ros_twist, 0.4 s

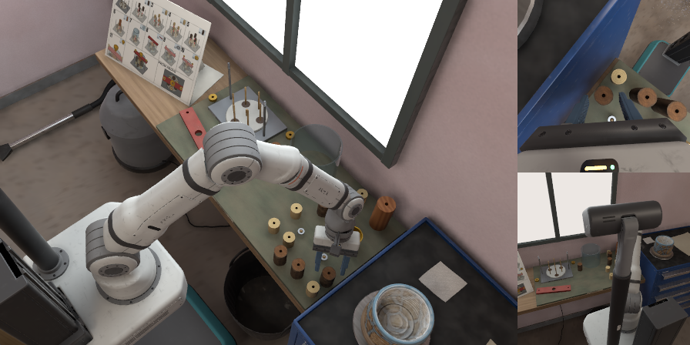R 470 -320 88, -29 -23 -93, -63 77 0, 55. Base. Camera 8 -555 1285, 36 41 -84, 75 -66 0

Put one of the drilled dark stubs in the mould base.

twist: {linear: {x: -0.015, y: -0.012, z: -0.044}, angular: {x: 0.00, y: 0.00, z: 0.00}}
gripper: {position: 0.055}
cmd_vel: {linear: {x: 0.000, y: 0.000}, angular: {z: 0.000}}
